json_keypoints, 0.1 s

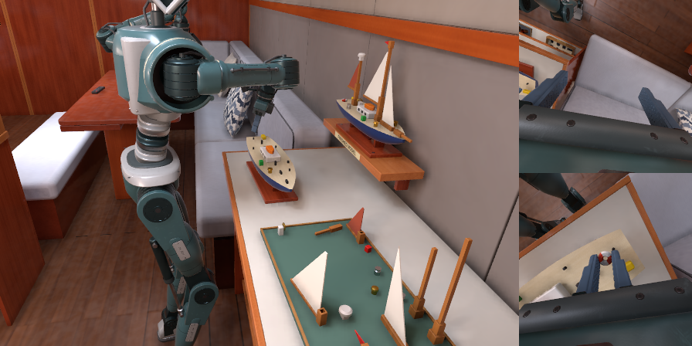R 383 142 150, -23 12 -96, 50 87 -1, 19. L 174 458 360, 1 -1 -100, 0 100 -1, 110. Base. Camera -106 -1139 629, 33 83 -44, 93 -36 2
{"right": {"points": [411.1, 127.0, 265.4, 373.4, 124.9, 149.8, 393.1, 159.0, 149.5]}, "left": {"points": [173.3, 459.7, 480.0, 174.0, 523.3, 359.3, 174.0, 393.4, 360.7]}, "base": [0.0, 0.0, 0.000]}

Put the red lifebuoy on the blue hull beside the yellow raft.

{"right": {"points": [412.1, 139.3, 242.5, 379.9, 146.1, 126.7, 390.0, 163.5, 126.7]}, "left": {"points": [173.1, 459.1, 480.1, 173.8, 522.7, 359.3, 173.7, 392.7, 360.8]}, "base": [0.0, -0.1, 0.000]}
